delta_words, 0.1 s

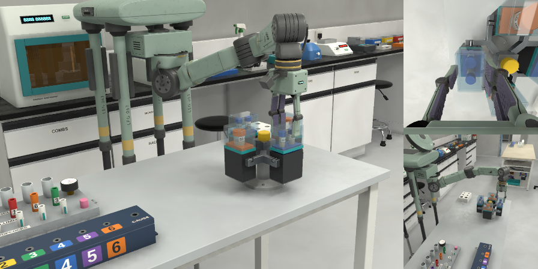R 203 324 1097, 0 100 1, -59 0 81, 47. Base. Camera 1302, -1 29 96, 100 4 0

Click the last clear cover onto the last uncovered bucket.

R left 1 down 9 away 1 close 12 B500500500
